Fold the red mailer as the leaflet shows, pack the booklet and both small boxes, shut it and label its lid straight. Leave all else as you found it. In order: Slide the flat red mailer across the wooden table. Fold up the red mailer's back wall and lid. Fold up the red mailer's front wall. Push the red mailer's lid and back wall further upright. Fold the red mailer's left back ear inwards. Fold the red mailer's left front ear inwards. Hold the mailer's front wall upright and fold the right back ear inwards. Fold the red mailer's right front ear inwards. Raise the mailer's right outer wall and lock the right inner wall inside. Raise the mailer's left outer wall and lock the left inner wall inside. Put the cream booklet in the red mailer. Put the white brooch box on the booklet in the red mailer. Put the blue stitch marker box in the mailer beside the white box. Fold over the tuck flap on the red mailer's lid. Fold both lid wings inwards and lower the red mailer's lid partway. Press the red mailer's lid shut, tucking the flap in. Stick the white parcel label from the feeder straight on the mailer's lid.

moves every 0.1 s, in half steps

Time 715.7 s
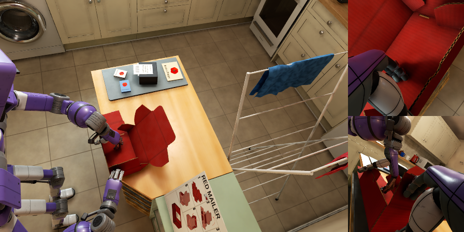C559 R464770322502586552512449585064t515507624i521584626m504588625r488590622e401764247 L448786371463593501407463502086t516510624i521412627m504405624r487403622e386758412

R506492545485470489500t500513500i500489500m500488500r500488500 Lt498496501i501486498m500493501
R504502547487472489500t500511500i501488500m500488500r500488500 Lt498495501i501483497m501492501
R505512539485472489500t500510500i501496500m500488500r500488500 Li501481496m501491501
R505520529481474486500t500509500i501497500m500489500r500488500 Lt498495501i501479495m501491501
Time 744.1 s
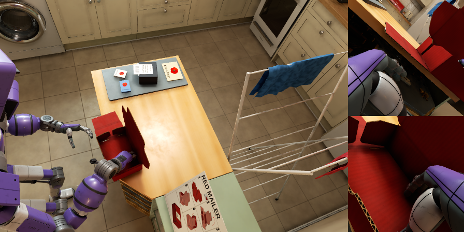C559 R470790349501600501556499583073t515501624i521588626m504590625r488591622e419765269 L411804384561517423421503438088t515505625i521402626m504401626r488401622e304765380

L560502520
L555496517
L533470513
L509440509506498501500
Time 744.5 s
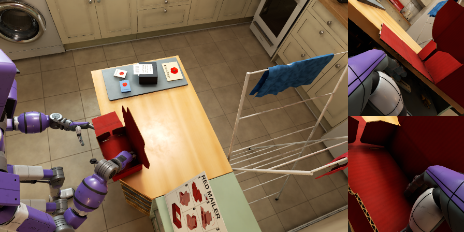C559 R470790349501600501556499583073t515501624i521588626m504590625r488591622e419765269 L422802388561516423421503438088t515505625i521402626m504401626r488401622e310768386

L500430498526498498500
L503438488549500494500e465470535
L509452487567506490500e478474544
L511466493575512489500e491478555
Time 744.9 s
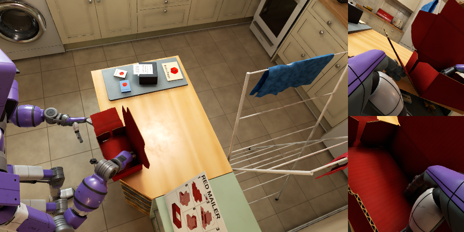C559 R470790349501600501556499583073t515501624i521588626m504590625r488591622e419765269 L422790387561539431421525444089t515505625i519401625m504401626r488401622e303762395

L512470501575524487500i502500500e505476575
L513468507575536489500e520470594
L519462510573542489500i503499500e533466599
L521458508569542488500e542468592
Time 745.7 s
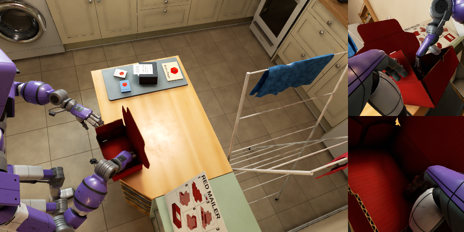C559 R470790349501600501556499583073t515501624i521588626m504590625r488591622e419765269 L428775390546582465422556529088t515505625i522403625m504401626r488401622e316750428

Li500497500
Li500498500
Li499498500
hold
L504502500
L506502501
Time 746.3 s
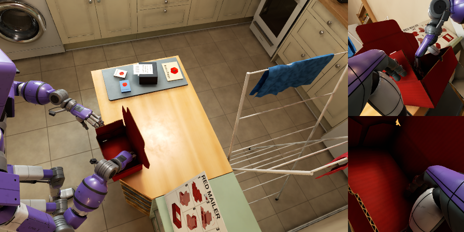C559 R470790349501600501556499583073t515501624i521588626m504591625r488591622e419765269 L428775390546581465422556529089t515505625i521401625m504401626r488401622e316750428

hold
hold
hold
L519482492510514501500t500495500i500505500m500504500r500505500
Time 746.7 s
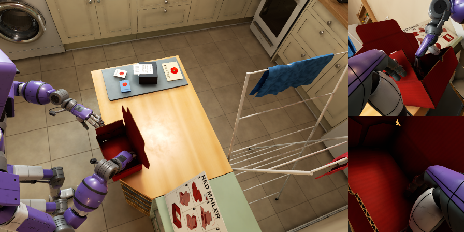C559 R470790349501600501556499583073t515501624i520588626m504591625r488591622e419765269 L429775389545582465423556530089t515505625i521401625m504401626r488401622e316750428

L536466483520526502500t500489500i500511500m500510500r500510500
L542468480522530502500t500489500i500511500m500511500r500511500
L538478477520530504500t500490500i501509500m500511500r500511500
L536490475518528504500t500490500i501509500m500512500r500511500
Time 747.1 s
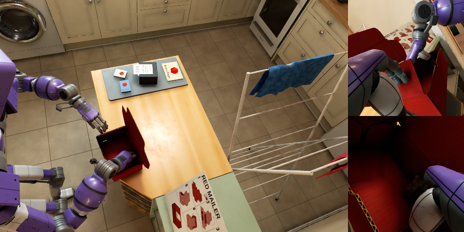C559 R470790349502600501556499583073t514501624i520588626m504590625r488591622e419765269 L437769385537588469431548555060t515492625i520420626m504414626r488415622e333750435

L535502473516528503500t500490500i501511500m500512500r500511500
L530510477518526504500t500491500i501512500m500513500r500512500
L524514482520526504500t500491499i501505500m500513499r500512500
L519518490524526504500t500490500i500505500m500506500r500507500
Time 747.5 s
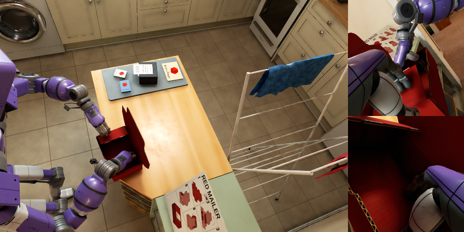C559 R470790349502600501556499583073t514501624i521588626m504591625r488591622e419765269 L442770381530592474442539571038t515482625i521431626m504428626r488427622e347751436

L514522497526522504500t500490500m500506500r500506500
L512526499528518505500t500499500i500504500m500501500
L508530499528512505500t500495499i500508499m500505499
L506532497524506502500t501490497i500510498m500505498
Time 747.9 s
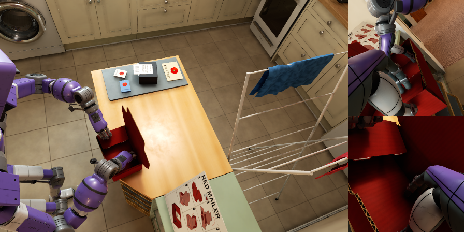C559 R470790349501600501556499583073t515501624i521588626m504591625r488591622e419765269 L444776381524597491452520585025t515474624i521434626m504434625r488433622e357751435

R498520496 L504534496520500502500i500511498m500506499r500503500
R498500498502496500500 L502538498518496502500t500497499i500505499m500502500r500508500
R496474500502494498500 L502538498516496501500t500499500
R498432504504492496500t501501500 L500532496514498501500t500499500i499503499
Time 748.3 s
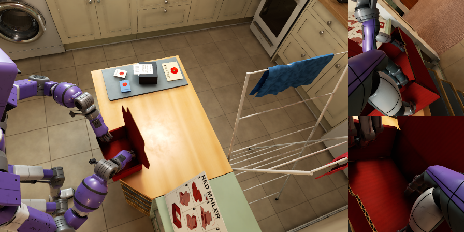C559 R470786349502600501554498584071t515504624i521590626m504591625r488591622e420764269 L444783381523597504450509586019t515472623i521439625m504437625r488439622e359752434

R495412506506490497500t500499500i500501500 L500524498512498499500t501495499i499505499m500502499r500502499
R496438504 L500516500t501496500i500504500m500502500r500502499
R498480502t500499500 Lt501498500i500503500m500501500
L498508502t501499500r500501500
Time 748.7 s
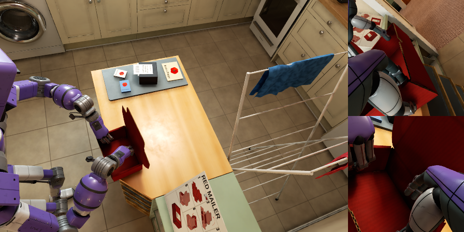C559 R469775350503600504551495586072t515503624i521591626m504591625r488591622e424761269 L444785380524597508450505587019t515472624i521438626m504438625r487440622e359753433

Lt501500500i500502499
Lt500501500
hold
R495492510504492502500 L500504502500502500500t501491498i500505499m500501500
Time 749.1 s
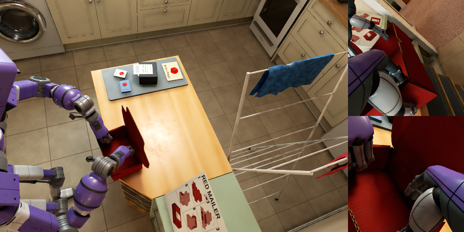C559 R469775350503600504550495587072t515503624i521591626m504591625r488591622e424761269 L444785381524597508450505587021t515475624i521439625m504438625r487440622e359753433

R483476529512480505500 L497500506500508500500t502481495i499509498m500505499r500502499
R474468542519472510500 L497498508498512500500t502480494i499510497m500505498
R470466547521470512500 L497496508498514500500t502480494i499513496m500506498
R469474555519474510500 L497494506500512500500t501479494i500515496m501507498
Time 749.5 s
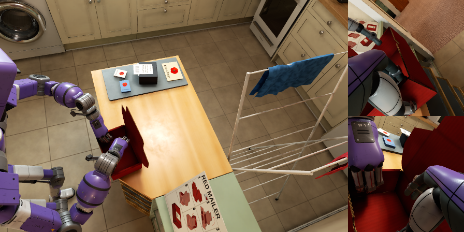C559 R463768360494598517532486594072t515503624i521591626m504591625r488591622e426761273 L443785382525597505458505591018t516471624i520438626m504439625r487441621e359751434

R466490565513480507500 L500496504500510502500t501478493i500515495
R461504573508486505500 L500498502500506502500t501477492i500516494r501503499
R459508581506490505500
R468508563506494503500 Lt500475491i499517494m500507497
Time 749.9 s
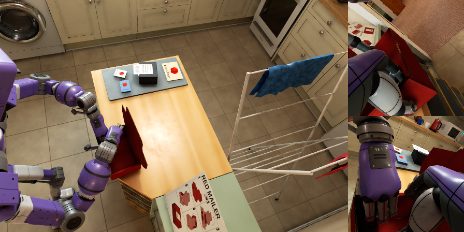C559 R455769376488597522523481595072t515503624i521591626m504591625r488591622e427762283 L443784382524597505462505592017t517472624i522439626m505440625r488442621e360751435

R485504529 Lt500474491
Lt500473490i498518494m500508497
Lt500472489i499519492m500508496
Lt501471488
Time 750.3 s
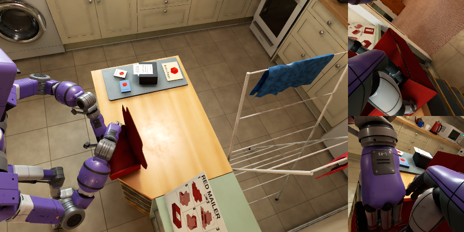C559 R454769378488597523523480595072t515503624i521591626m504591625r488591622e426762286 L443784382524597504462505592017t516471624i522439626m504440625r488442621e360751435

Lt501470488i499520492m500508496
L498500500t501469487
L496500500
Lt502468486i499520491m501509496r500503499
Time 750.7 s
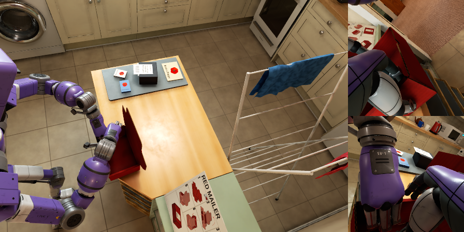C559 R454769378488597523523480595072t515503624i521591626m504591625r488591622e426762286 L443784382524597504462505592014t516470623i520441625m504441624r488442621e360751435

hold
hold
hold
Lt501472488
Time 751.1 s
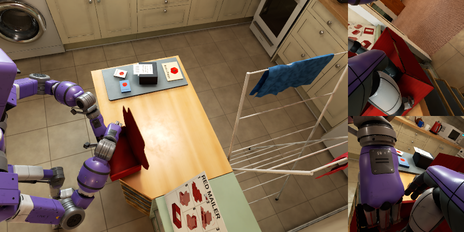C559 R454769378488597523523480595072t515503624i521591626m504591625r488591622e426762286 L443784382524597505462505592003t516463622i519445624m505444623r488444620e360750435

L500498500i500518493m500508498r500503499
Lt500483493i501515495m500506498r500502499
L500498500t501485495i502513496m500505499r500502500
L500498500t502482494i503514495m500505498
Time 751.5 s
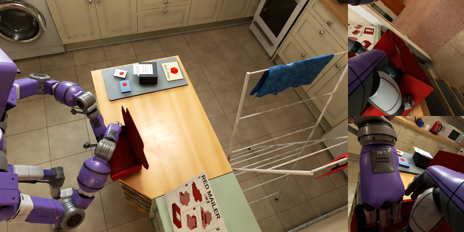C559 R454769378488597523523480595072t515503624i521591626m504591625r488591622e426762286 L443784382524597505462505592004t516464622i521445625m505445624r488445620e360750435

L500498500t500484494i499512495
L500498500t500479492i498515494m500507497r500502499
Lt500476490i498517493m500508497r500503499
Lt500481493i499515495m500507498r500502499
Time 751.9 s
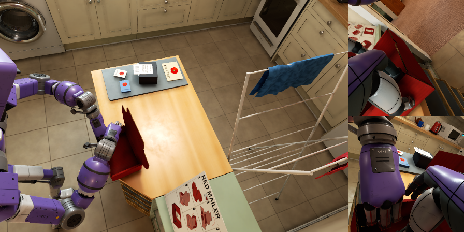C559 R454769378488597523523480595072t515503624i521591626m504591625r488591622e426762286 L443783382524597505462505592004t516464623i521446625m504446625r488445620e360750435

hold
R500502500 Lt499482494i499513495m500505498r500501500
R498514502 L500506500t499485495i500510496m500504498
R494528503 L500510500t499488496i500509496m501503498
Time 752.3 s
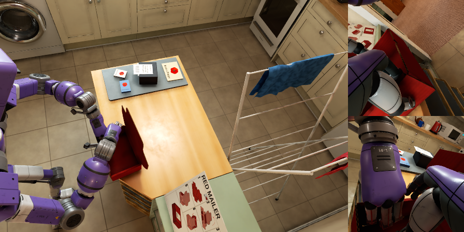C559 R453771378488597523523480595072t515503624i521591626m504591625r488591622e425763286 L443784382524597505462505592004t516465624i522446626m504446625r487446621e360750435

R496534504 L498510500t498490497i499507497m501502499
R498534500 L498508500t498491497
R500534496 L500504500i499506498
R501542494 Lt498492498m500502499r500500501
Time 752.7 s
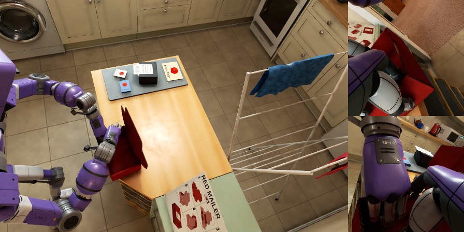C559 R453775379490596526523477595073t515503624i521591626m505592623r488591622e423764284 L443785382524597505461505592005t515466623i521445626m504445625r487446621e359751435

R500542496m499498502 Lt498493498
R500540496m498497503 Lt499491497i500507497
Rm498496504 Lt500492498r500502499
Ri500499500m497495504 Lt500493498i500506498
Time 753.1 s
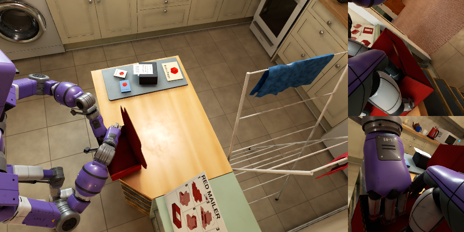C559 R453776378491595529522474594074t515503624i521591625m506593622r488591622e421765283 L442785382524597505461505592005t514466624i521446625m504446625r487446621e359751435

Rm497495505
Rm497494505 Li499505498r501500500
R500530498t500503500i500497500r500497500 Lt501490497i499507497
R504490496t500509500i500492500m498489503r500492500 Lt502483494i499511496m500504498r500501500
R511450489t500512500i500488500m499486502r500488500 Lt503478491i499514494m500506497r500502499
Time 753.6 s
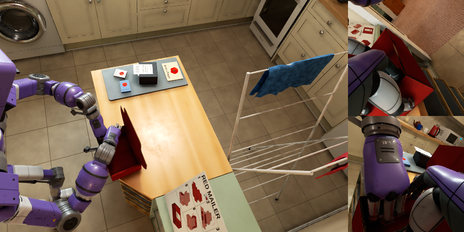C559 R454773378489596526522477595063t515508624i521586625m504586626r488586622e422765283 L443785382524597505462505592005t514465623i521446626m504446625r488446621e359751435

R529438462488498503500t500512500i500488500m500488500r500488500 Lt503477491i499515494
R545454428488494499500t500511500i500488500m500490500r500488500 L502502504500502500500t503474489i498517492m500508496r500503499
R552470410490492497500t500510500i500493500m500490500r500495500e528470454 L511502515500510500500t502479492i498514494m500506497
R555478405490494497500t500503500i500495500m500495500r500495500 L519502532500516500500t503478491i499516493
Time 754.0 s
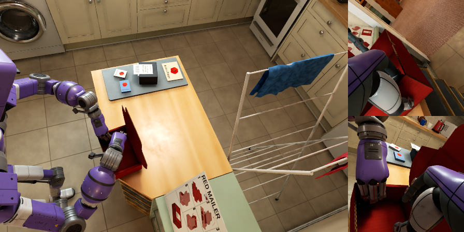C559 R463764362490598519518483597036t515521624i521573625m504573625r488574622e430758277 L444785384524597503466505594004t514465623i519446625m503446625r487446621e360750435

R545490404490494497500t500502500i500496500m500496500r500497500 L524502540500520500500t504475489i501519491m501507496r501503499
R535496397490492495500t500501500i500498500m500499500 L524502540500522500500t504472487i499520490m501508495r501504499
R528502394490492495500t501512497i500493498m500496499 L518502526500514500500t504470486m501509496
R526504390490494495500t500501500i500499500m500499500 L509502513502506500500i496518491r500504498
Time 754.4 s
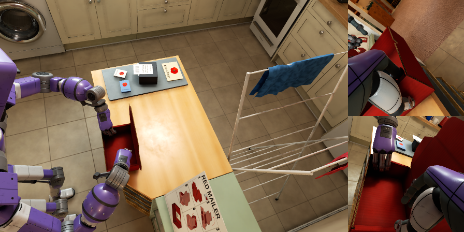C559 R471763339493599512513489599027t515527623i521568625m504570625r488571622e431753263 L448785391525597500478505597003t515465623i524447625m504446624r488446622e365748436

R522508394492494497500t501509498i500494499m500497499 Lm501508496r500505498
R521508399492494497500t499496501i500503501m500501500 L502502500500500500500
R514504435 Li500521490
R506502476m500501501 L500500500
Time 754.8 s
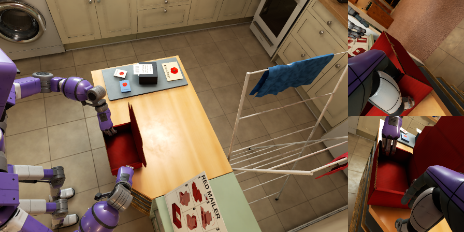C559 R474764322494600508510493599029t515525624i521569625m504570625r488571622e428749250 L449785391525597500479505598003t515464623i519446625m505446625r487448621e365748436

R502502496 Lt504473488i501520491r501503499
R500500500498500500500 Lt502480492i500516493m500505497r501502499
hold
hold
hold
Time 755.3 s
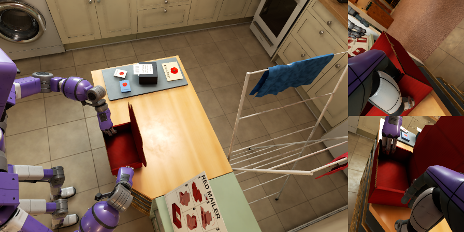C559 R475764321494600507510494599030t515524624i521570625m504570625r488571622e428749250 L448785391525597500478505598004t515465623i518446625m504446624r488447621e365748436

B502503496
B505508489
B509514480
B513520472
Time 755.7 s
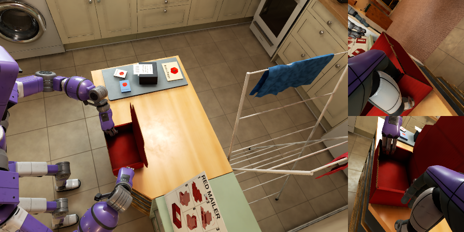C559 R475764321495600507513494599030t515524624i521570625m504570625r488571622e427749251 L451785391525597500481505598004t515465623i518445625m504446624r488447621e369748439

B516524466
B519528460
B521531456
B523533452
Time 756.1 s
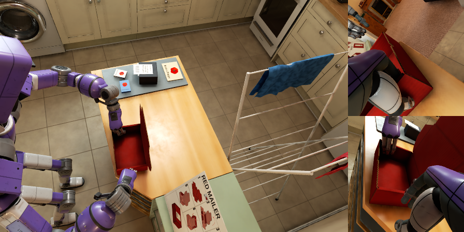C559 R478764320496600508525494597030t515524624i521570625m504570625r488571622e421749256 L462785392524597497493505600004t515465623i518445625m504446624r488447621e387748449

B524534451
B525535450
Li502517492r500501500 B524534450
B523533452
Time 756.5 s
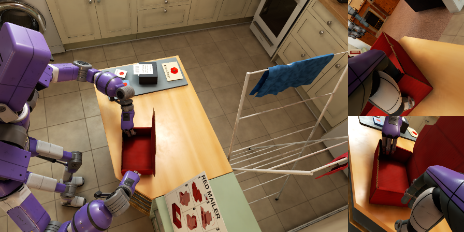C559 R481764318497600508539494592030t515524624i521570625m504570625r488571622e416749263 L477785392524597493508505600004t515465623i520445626m504446624r488447621e410748459

Li500516493m500505498 B521530457
Lt500476490i495512495m500506498r500503499 B519527461
Lt500476491i494509496m500505498 B515523467
Lt501476490i496513494m500506497r501505498 B512519473
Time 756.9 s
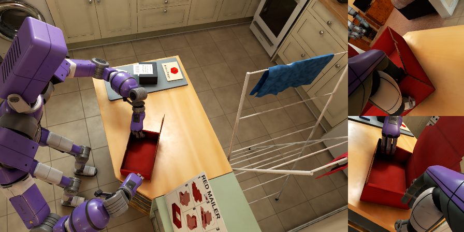C559 R483764316498600508549494587030t515524624i521570625m504570625r488571622e412749269 L487785390523597491519505598004t516465623i523446625m504446625r487446622e430748465

Lt502473488i497517492m500507496r501505498 B509513481
Lt502471487i497521490m501508496r501506498 B505507489
Li496520490m501508496
Lt501470486i493516492m501507497
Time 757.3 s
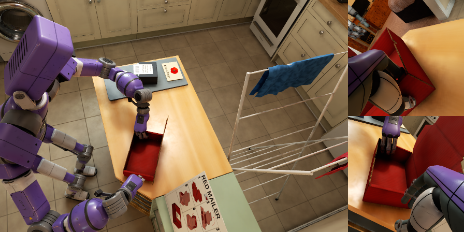C559 R484764315498600509553494585030t515524624i521570625m504570625r488571622e411749271 L492785389522597489524505597003t517465623i524446625m504446624r487447622e437748466

Li495518491
Li497520490
Lt503473488i500522490
Lt501481493i499517493m500505498r501503498
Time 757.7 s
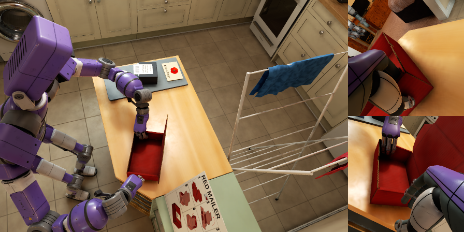C559 R484764314498600509553494585030t515524624i521570625m504570625r488571622e411749271 L491785388522597489524505597003t516464623i521445625m504446624r487448622e436748466

hold
hold
L500500500t500482493i497512495m500504498r500503499
Lt499496500i498496500m500495500r499499500
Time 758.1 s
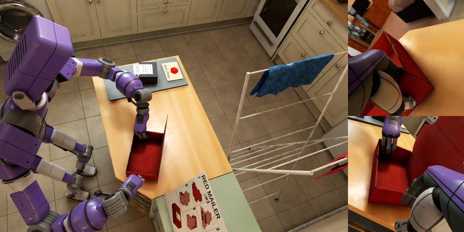C559 R484764315498600509553494585030t515524624i521570625m504570625r488571622e411749271 L491785389522597489524505597004t516465624i524446626m504447625r488448621e436748466

Lt498524504i500466501m499467503r498482503
Lt500554495i501437490m499441494r495452500
Lt501562486i500433481m500437487r498435490
Lt499547482i498456480m501453481r500440480
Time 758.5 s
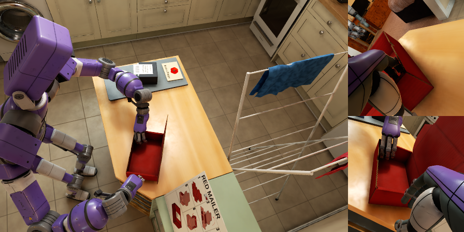C559 R484764315498600509553494585030t515524624i521570625m504570625r488571622e411749271 L491785389522597489524505597080t516498626i524402624m503405625r484418625e436748466

Lt497526484i498481488m501476487r504464482
Lt500512491i499494495m501490493
Lr502495496
hold
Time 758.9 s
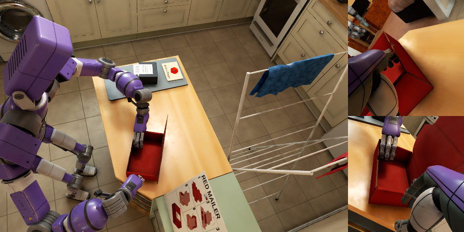C559 R484764315498600509553494585030t515524624i521570625m504570625r488571622e411749271 L491785389522597489524505597096t514536607i522371607m504370608r487370605e436748466

Lt501501499e496508496
Le490526481
Le483540468
Le481544462
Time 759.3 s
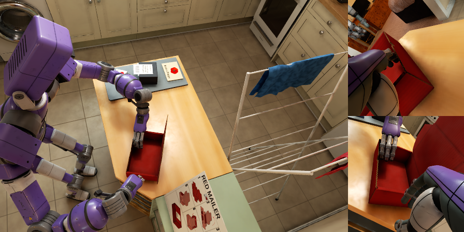C559 R484764315498600509553494585030t515524624i521570625m504570625r488571622e411749271 L491785389522597489524505597096t515536606i522371607m504370608r487369604e434753462

Le482542456
Le482540454
hold
hold
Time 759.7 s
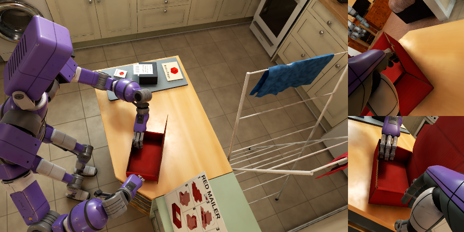C559 R484764314498600509553494585030t515524624i521570625m504570625r488571622e411749271 L491785388522597489524506597096t515536606i522371607m504370608r487369604e431760454

hold
hold
L500454500t500495505i499505505m500505505r500505505e514492497
L500410504500498500500t500489509i499511509m500511509r500511509
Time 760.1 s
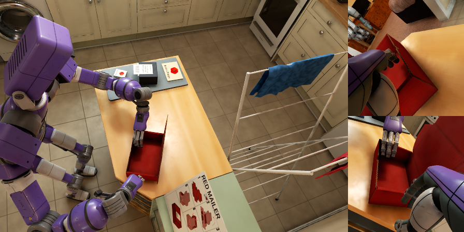C559 R484764315498600509553494585030t515524624i521570625m504570625r488571622e411749271 L491778389522597489524505597096t515534608i521373609m504372610r487371607e432759454

L502392520498486502500t500488509i500511509m500512509r500512510
L506404545498472504500t500490507i500511508m500511508r500511508
L513438581495458506500t500494504i500503503m500504503r500505504
L518478610493448507500t500496503i500503503m500503503r500503502e453492556
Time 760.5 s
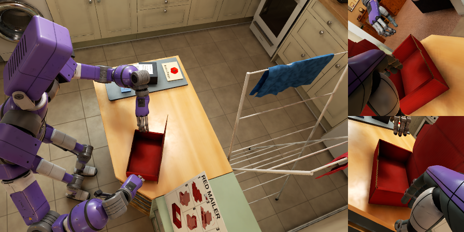C559 R484764314498600509553494585030t515524624i521570625m504570625r488571622e411749271 L493762402522597492499508600096t515522617i521383618m504384619r487383616e434754460

L529498623493442509500t500502499i500501500m500501500e445496551
L539502624495442508500t500501499i500505502m500503501e456492542
L545500621495442508500t500503498i500502501m500501500e467488535
L547500621495444508500t500498501i500500501e477488528
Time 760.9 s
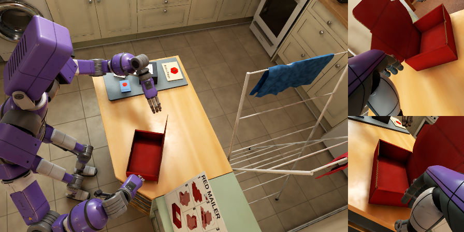C559 R484764315498600509553494585030t515524624i521570625m504570625r488571622e411749271 L501761428518598496457512590096t515523617i521386619m504386620r487384616e424752470

L549498621495444506500t500495502i500501500m500501500e486486523
L549500621495442508500t500499501i500499500m500499501e492486517
L547498621495442508500t500498501i500502501m500500501
L549500621497442506500t500494502i500504502m500502501
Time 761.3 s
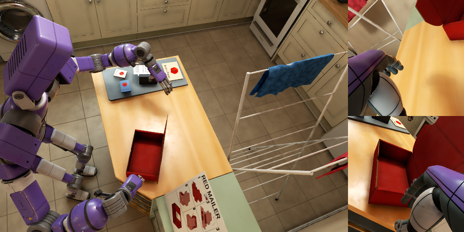C559 R484764315498600509553494585030t515524624i521570625m504570625r488571622e411749271 L511761455514599498423512563096t515520618i521387620m504385621r487384616e422749474

L550500619497444506500t500500499i500500499m499500500
L550498619495444506500t500501499i500498499m500499499
L548498617495444506500t500504499
L549498621497444508500
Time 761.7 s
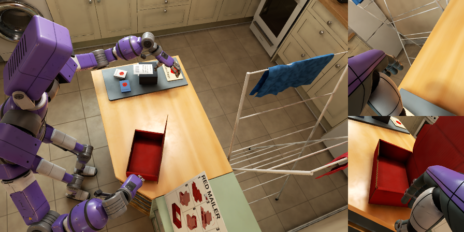C559 R484764315498600509553494585030t515524624i521570625m504570625r488571622e411749271 L522761480509600499404509525096t515520618i521386619m504385620r487384616e427743476

L549502621497444508500
L550508617497444506500
L540534594497446506500
L530562571497450506500
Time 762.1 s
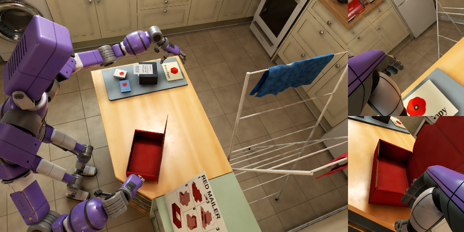C559 R484764315498600508553494585030t515524624i521570625m504570625r488571622e411749271 L530765503504600497401503485096t515521618i521386619m504385620r487384616e437735476

L517576538500464504500
L507570513502480502500
L502548500
L502526498
